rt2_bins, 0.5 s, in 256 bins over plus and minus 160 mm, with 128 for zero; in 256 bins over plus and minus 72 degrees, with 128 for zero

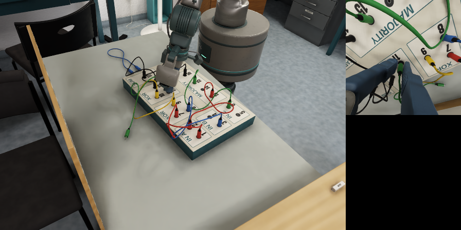R 494 380 830, 16 -6 -99, 60 80 5, 16. Base. Camera 759 1055 1402, -28 -66 -70, -93 36 3

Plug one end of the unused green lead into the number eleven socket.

0 128 128 129 130 131 128 255 128 128 128
